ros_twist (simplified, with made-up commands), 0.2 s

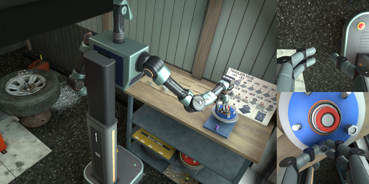R 463 -573 985, -4 -7 -100, -46 -88 8, 9, tips 0 -14 145, 12 13 146, -12 12 147. L 105 330 594, -2 12 -99, -8 -99 -12, 30, tips 0 24 145, 12 -23 147, -12 -23 147. Base. Camera -843 -798 2028, 64 45 -62, 61 -79 6

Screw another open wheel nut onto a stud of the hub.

right_twist: {linear: {x: 0.006, y: -0.003, z: -0.005}, angular: {x: -0.03, y: -0.01, z: -2.19}}
right_gripper: {position: 0.000}
right_thumb: {thumb_x: 0.000, thumb_y: 0.013, thumb_z: -0.005}
right_index: {index_x: 0.000, index_y: -0.006, index_z: -0.005}
right_middle: {middle_x: 0.000, middle_y: -0.006, middle_z: 0.000}
left_twist: {linear: {x: 0.000, y: 0.000, z: 0.000}, angular: {x: 0.00, y: 0.00, z: 0.00}}
left_gripper: {position: 0.030}
left_thumb: {thumb_x: 0.000, thumb_y: 0.000, thumb_z: 0.000}
left_index: {index_x: 0.000, index_y: 0.000, index_z: 0.000}
left_middle: {middle_x: 0.000, middle_y: 0.000, middle_z: 0.000}
cmd_vel: {linear: {x: 0.000, y: 0.000}, angular: {z: 0.00}}
